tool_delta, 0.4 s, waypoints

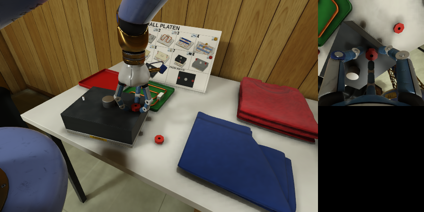R -55 315 420, 0 100 0, -9 1 -100, 40, tips 0 -28 146, 25 14 147, -24 14 146. Camera 416, 4 60 80, 100 -7 0

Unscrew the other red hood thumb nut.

R501500500501501608501t500500500i500500500m499500501
